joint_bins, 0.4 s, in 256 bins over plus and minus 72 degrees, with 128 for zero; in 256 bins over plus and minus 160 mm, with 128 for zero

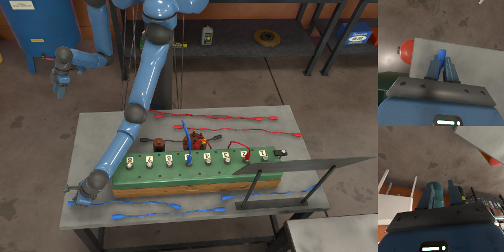R joints -12 -3 137 -10 -111 17, 438 -174 938, 41 -7 -91, 18 98 0, 36. L joints 19 43 47 32 -76 110, 730 322 852, 40 -40 -82, -73 -69 -2, 17. Torso joints 646. Base. Camera 837 959 2038, -49 -36 -79, -64 77 5

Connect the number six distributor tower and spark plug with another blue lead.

128 127 127 128 130 128 97 120 126 139 122 105 100 1 128 128 128 128
